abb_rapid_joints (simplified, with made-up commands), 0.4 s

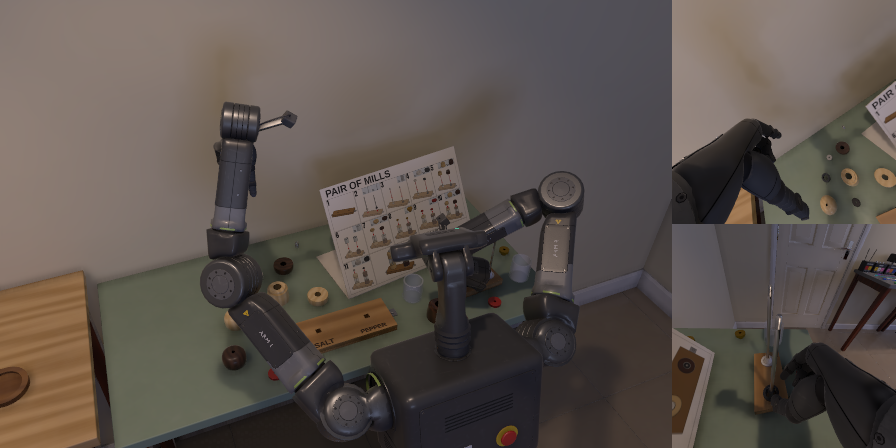R joints 143 34 -123 131 -81 108 28, 410 -261 61, 43 -20 -88, -42 -91 0, 13, tips 15 27 124, 16 68 125, 6 43 73, -10 40 65, -21 39 59. L joints 135 26 -51 55 63 -115 21, 574 254 408, 0 0 -100, -100 0 0, 72, tips 15 12 123, 16 -105 124, 6 -44 74, -10 -40 66, -21 -39 60. Torso joints 138. Base. Camera -531 452 1164, 73 -27 -63, -36 -93 -2
T_ROB_R: MoveAbsJ [143.1,34.0,-123.0,130.8,-80.5,108.2,27.8], v10, fine, tool0;
T_ROB_R: g_MoveTo 13.3;
T_ROB_R: Set_thumb [15.3,27.4,123.9];
T_ROB_R: Set_index [15.6,68.1,124.9];
T_ROB_R: Set_middle [6.5,43.4,73.1];
T_ROB_R: Set_ring [-9.9,40.0,65.1];
T_ROB_R: Set_little [-21.0,39.3,58.8];
T_ROB_L: MoveAbsJ [134.7,25.9,-51.2,55.2,62.8,-115.4,21.2], v10, fine, tool0;
T_ROB_L: g_MoveTo 71.8;
T_ROB_L: Set_thumb [15.1,12.3,123.0];
T_ROB_L: Set_index [15.6,-105.5,123.8];
T_ROB_L: Set_middle [6.1,-43.6,74.4];
T_ROB_L: Set_ring [-10.1,-39.8,66.2];
T_ROB_L: Set_little [-21.3,-39.0,60.1];
Set_torso [137.9];
Set_base [0.0,0.0,0.0];

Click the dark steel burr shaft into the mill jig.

T_ROB_R: MoveAbsJ [142.8,33.8,-125.0,130.3,-82.2,106.6,27.4], v30, fine, tool0;
T_ROB_R: g_MoveTo 16.8;
T_ROB_R: Set_thumb [15.3,24.8,124.8];
T_ROB_R: Set_index [15.6,69.7,125.7];
T_ROB_R: Set_middle [6.3,43.4,74.1];
T_ROB_R: Set_ring [-9.9,40.0,65.3];
T_ROB_R: Set_little [-21.1,39.3,59.6];
T_ROB_L: MoveAbsJ [134.9,25.9,-51.2,55.0,62.8,-115.4,21.1], v10, fine, tool0;
T_ROB_L: Set_thumb [15.0,12.0,123.1];
T_ROB_L: Set_index [15.7,-105.7,124.2];
T_ROB_L: Set_middle [6.1,-43.6,74.3];
T_ROB_L: Set_little [-21.6,-38.3,60.5];
Set_base [-0.1,-0.1,0.0];
